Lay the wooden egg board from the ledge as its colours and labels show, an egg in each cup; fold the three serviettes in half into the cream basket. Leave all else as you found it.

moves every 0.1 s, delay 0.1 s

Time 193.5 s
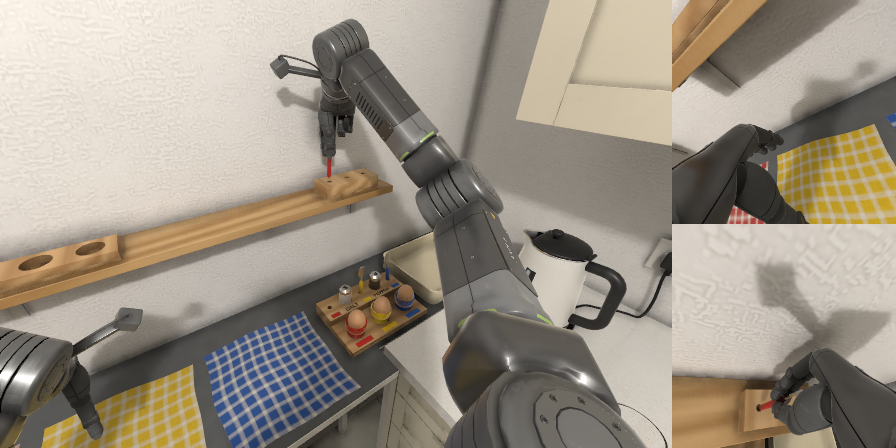C530 R498547413499600500493500600000t515537624i524550625m506554625r490543557l478541552e548547349 L407614312500600500575500434096t515512623i521394624m504394625r487393622l472396602e411604228 E451530

Rt500507498m500495497r500500499
hold
R501497497t500508498
R502493495
R504490491501501500500
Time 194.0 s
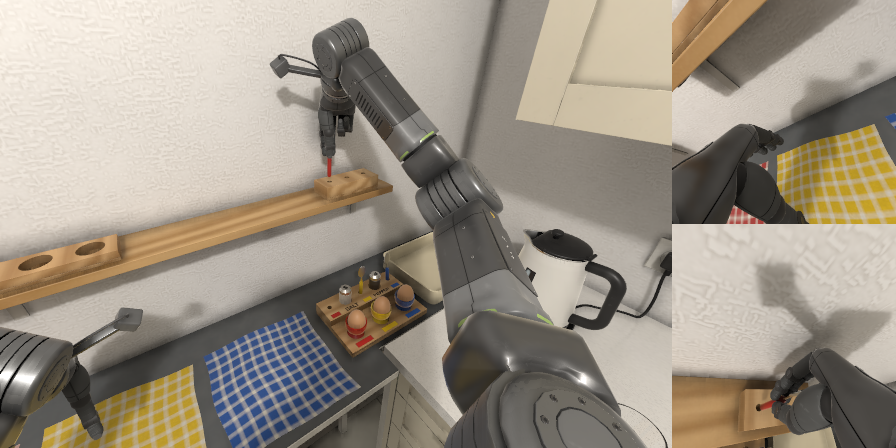C530 R499546413500600500493500600000t515537624i524550625m507554625r490543556l478542551e548547349 L407614312500600500575500434096t515512623i521394624m504394625r487393622l472396602e411604228 E451530

R507492482
R512497473
R516501464
R518503458
R518507456
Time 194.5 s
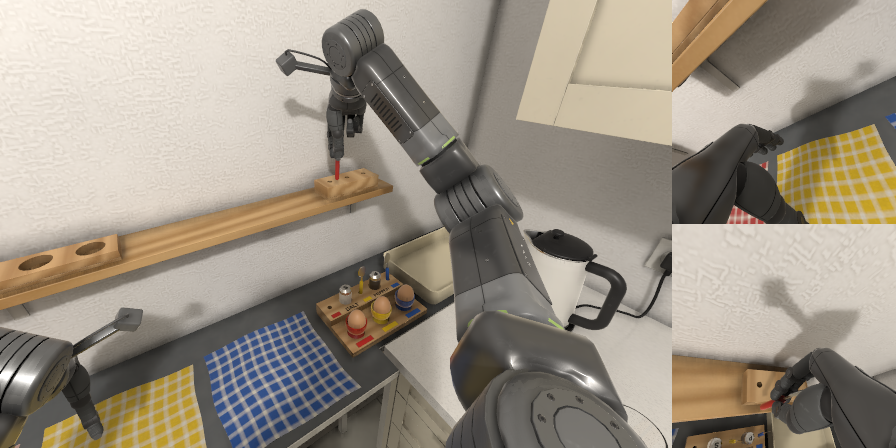C530 R505545399499600501494499600000t515538624i524550625m507555625r490543556l478542551e558550347 L407614312500600500575500434096t515512623i521394624m504394625r487393622l472396602e411604228 E451530

R516513457
R510524464
R504534472
R498541482
R494545489
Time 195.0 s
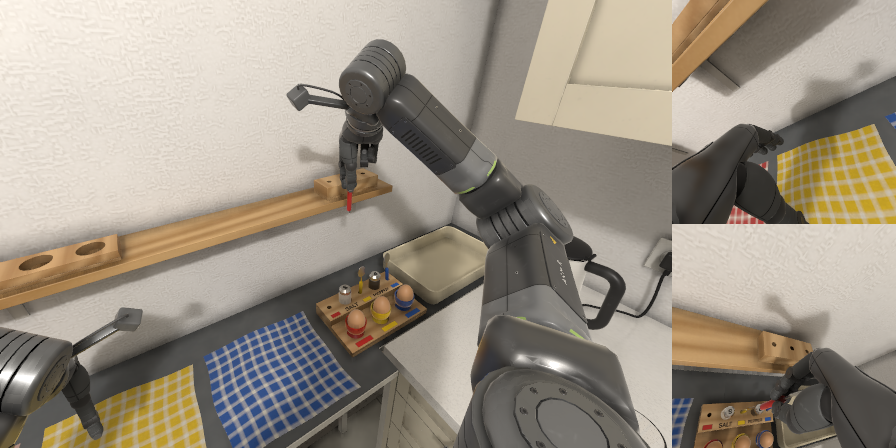C530 R509559384500600501494499600000t515538624i524550625m507555625r490543556l478542551e573555341 L407614313500600500575500434096t515512623i521394624m504394625r487393622l472396602e411604229 E451530

R492546493
R492546494
R492545494
R492545495
R490544499
